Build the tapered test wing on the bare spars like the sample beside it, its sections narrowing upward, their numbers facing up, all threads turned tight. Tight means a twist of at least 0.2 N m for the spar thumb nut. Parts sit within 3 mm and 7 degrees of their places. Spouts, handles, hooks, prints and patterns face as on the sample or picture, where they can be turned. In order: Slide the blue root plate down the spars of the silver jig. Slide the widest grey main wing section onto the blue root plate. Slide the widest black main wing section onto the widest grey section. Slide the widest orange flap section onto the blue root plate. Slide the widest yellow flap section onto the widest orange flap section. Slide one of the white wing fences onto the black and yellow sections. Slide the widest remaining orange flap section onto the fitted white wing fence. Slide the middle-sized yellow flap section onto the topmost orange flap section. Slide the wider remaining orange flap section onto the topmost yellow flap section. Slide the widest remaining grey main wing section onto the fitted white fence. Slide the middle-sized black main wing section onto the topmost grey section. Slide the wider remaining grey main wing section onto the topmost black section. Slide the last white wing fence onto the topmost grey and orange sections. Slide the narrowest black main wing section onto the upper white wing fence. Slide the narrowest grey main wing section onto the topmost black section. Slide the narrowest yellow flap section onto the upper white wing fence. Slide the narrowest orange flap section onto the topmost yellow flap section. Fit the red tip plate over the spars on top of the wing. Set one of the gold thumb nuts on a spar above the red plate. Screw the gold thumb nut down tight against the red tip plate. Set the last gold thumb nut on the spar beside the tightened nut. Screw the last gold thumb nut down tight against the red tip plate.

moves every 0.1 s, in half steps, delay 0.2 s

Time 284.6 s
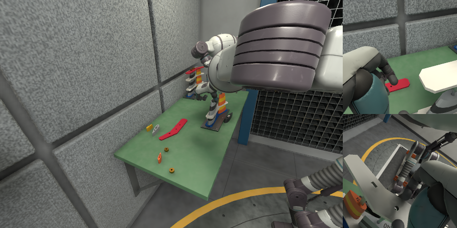C530 R574590494499600500586501450027t525525634i525589636m509556578e652532535 L551599455523589539586500449036t523481640i523403642m508446593e545513312

R500510500
R500510500
R500510500
R500510500
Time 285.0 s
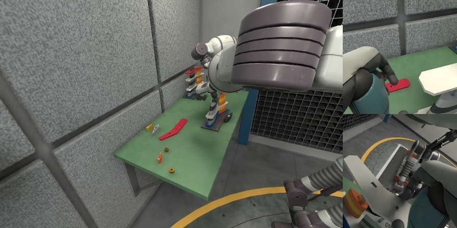C530 R574592494499600500586501450027t525525634i525589636m509556578e652533535 L551599455523589539586500449036t523481640i523403642m508446593e545513312

R500510500
R500500500
hold
hold
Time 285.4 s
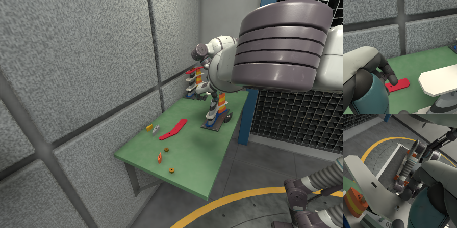C530 R574593494499600500586501450027t525525634i525589636m509556578e652534535 L551599455523589539586500449036t523481640i523403642m508446593e545513312

hold
hold
hold
R500500500500500498500
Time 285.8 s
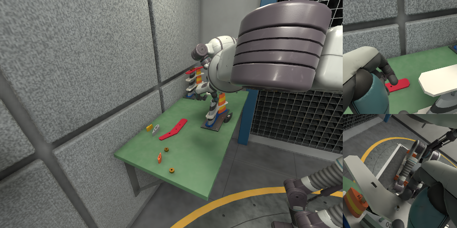C530 R574593494499600500586501450027t525525634i525589636m509556578e652534535 L551599455523589539586500449036t523481640i523403642m508446593e545513312

R501500498499500494500
R501500498498498492500
R502500500
hold
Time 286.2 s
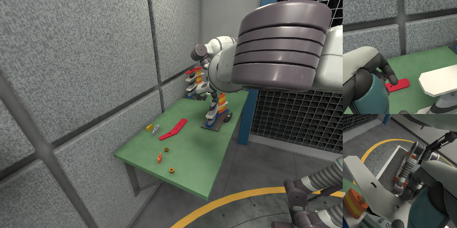C530 R574593494502600500587498450027t525525634i525589636m509556578e651534534 L551599455523589539586500449036t523481640i523403642m508446593e545513312

R504500501
R502502501
hold
R500502502
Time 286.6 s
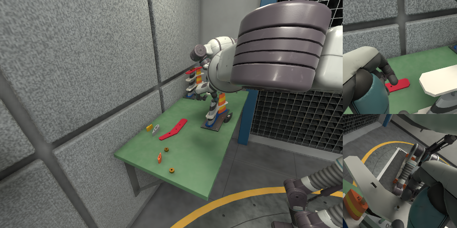C530 R574593495503600499587497450027t525525634i525589636m509556578e650534534 L551599455523589539586500449036t523481640i523403642m508446593e545513312

R500502500
hold
R500502498
hold
R501504498
R501506498
R500500500
R500500498
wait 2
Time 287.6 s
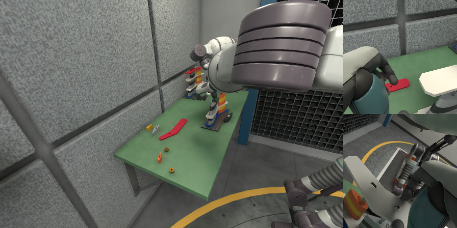C530 R574593495503600499587497451027t525525634i525589636m509556578e650534534 L551599455523589539586500449036t523481640i523403642m508446593e545513312

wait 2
R502500500
R503500497
R506500499502500500500
hold
R504500499
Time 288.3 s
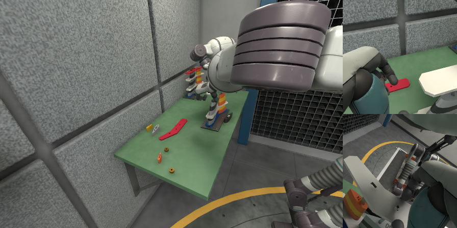C530 R574593494503600500587497451027t525525634i525589636m509556578e650534534 L551599455523589539586500449036t523481640i523403642m508446593e545513312

R502500500
hold
R501502498
hold
R501502496
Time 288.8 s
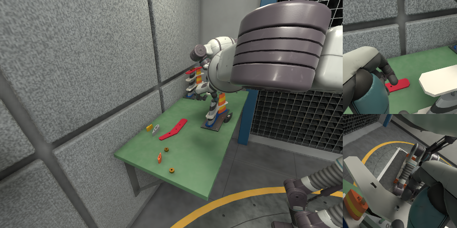C530 R574593494503600500587497451027t525525634i525589636m509556578e650534534 L551599455523589539586500449036t523481640i523403642m508446593e545513312

R503502495
hold
R500500498
hold
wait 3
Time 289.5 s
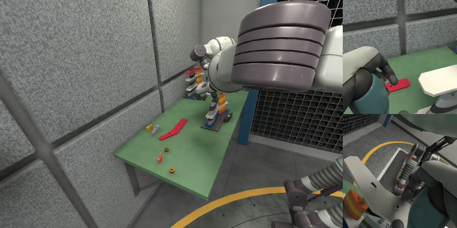C530 R574593494503600500587497451027t525525634i525589636m509556578e650535534 L551599455523589539586500449036t523481640i523403642m508446593e545513312

hold
R501502496t500524491
R501502496502498500500e498492499
R500502498e495486497
R499502496502498500500e495484497
R499502494e495486497
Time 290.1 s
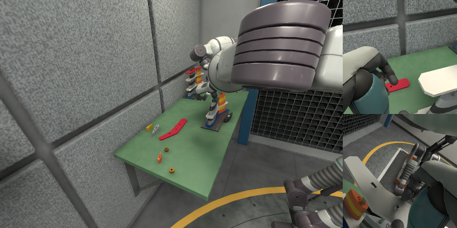C530 R574593494503600501587498451027t525525634i525589636m509556578e650534534 L551599456523589539586500449036t523481640i523403642m508446593e545513312

hold
R500502494
R502504493
hold
R500498498
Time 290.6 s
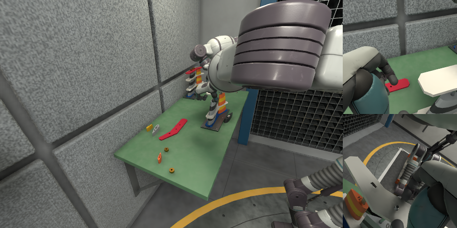C530 R574593494503600502587498452027t526525634i525589636m509556578e649531534 L551599456523589539586500449036t523481640i523403642m508446593e545513312

hold
hold
hold
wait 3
R499500496502500500500t498524490i504477489
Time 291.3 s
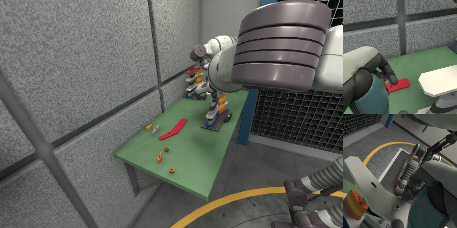C530 R574593494503600501588498452027t526525634i525589636m509556578e649531534 L551599455523589539586500449036t523481640i523403642m508446593e545513312

R499500494
R500500494501498498500
hold
R503500495
R505500497
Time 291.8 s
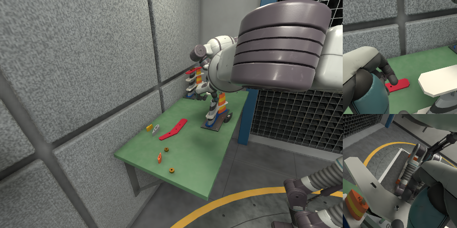C530 R574593494504600502588498452027t526525634i525589636m509556578e649531533 L551599456523589539586500449036t523481640i523403642m508446593e545513312

R504500499
R501500498500500500500
hold
R503500497
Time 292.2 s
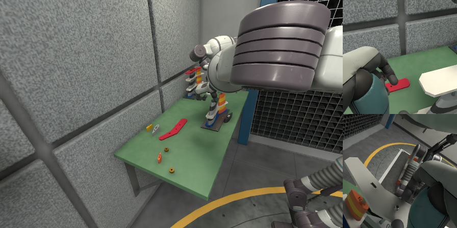C530 R574593494504600503588497452027t526525634i525589636m509556578e649531533 L550599455523589539586500449036t523481640i523403642m508446593e545513312

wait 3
R505500497
R507500494502498500500
R509500496
R510502498
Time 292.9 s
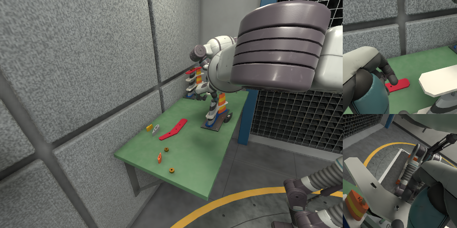C530 R574593494504600503587498452027t525525634i525589636m509556578e649531533 L551599455523589539586500449036t523481640i523403642m508446593e545513312

R508502500500498498500
hold
R504502501
R502502500
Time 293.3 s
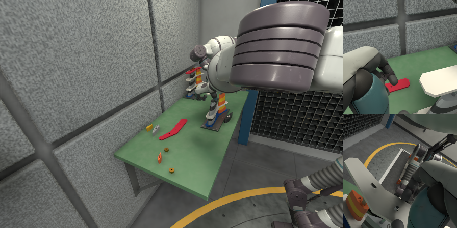C530 R574593494505600503588498452027t525525635i525589636m509556578e649531533 L550599455523589539586500449036t523481640i523403642m508446593e545513312

R501502498
R501504496
hold
R502504493
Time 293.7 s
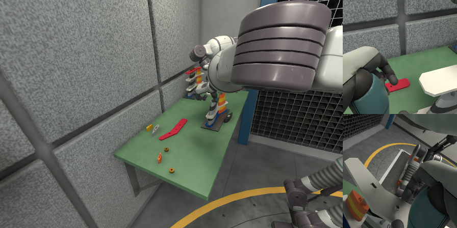C530 R574593494505600503588497452027t525525634i525589636m509556578e648531533 L551599455523589539586500449036t523481640i523403642m508446593e545513312

R504504493
R500498498500500500500
hold
hold
hold
